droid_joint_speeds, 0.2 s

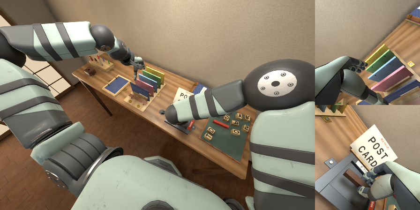R joints 126 -14 55 117 64 9 49, 415 4 51, -2 -1 -100, 97 -23 -1, 10, tips 12 27 104, 20 48 106, 6 50 104, -9 35 47. L joints 152 51 37 114 54 -1 -34, 508 291 205, 0 0 -100, -100 0 0, 81, tips 13 10 103, 18 -89 104, 3 -89 105, -11 -90 102. Torso joints 673. Base. Camera 119 29 592, 50 20 -84, 37 -93 0

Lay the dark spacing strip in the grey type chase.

[-0.08, 0.00, 0.02, -0.05, 0.06, 0.03, -0.02, 1.00, 0.000, 0.000, 0.000, 0.000, 0.000, 0.000, 0.000, 0.000, 0.000, 0.000, 0.000, 0.000, -0.01, 0.01, -0.01, 0.01, -0.01, 0.02, 0.00, 0.00, 0.000, 0.000, 0.000, 0.000, 0.000, 0.000, 0.000, 0.000, 0.000, 0.000, 0.000, 0.000, 0.006, 0.000, 0.000, 0.00]
